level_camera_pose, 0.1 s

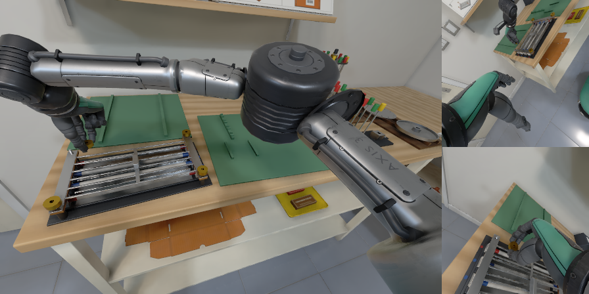R -286 293 339, 0 100 0, -28 0 96, 16, tips 15 30 124, 23 60 126, 6 62 125, -10 43 56, -22 41 51. L -429 175 -62, -1 100 -1, -15 -1 -99, 96, tips 15 12 123, 21 -106 124, 4 -106 125, -13 -107 122, -28 -104 102. Base. Head -22 25. Camera 1186, 6 63 77, 99 -10 0
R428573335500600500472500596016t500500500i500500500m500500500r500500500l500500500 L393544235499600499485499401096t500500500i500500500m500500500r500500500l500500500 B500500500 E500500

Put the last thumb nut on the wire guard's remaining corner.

R420573334500600501472499596002t501511497i499495499m501494498l501499501 L393544235500600500485499401096 E501500
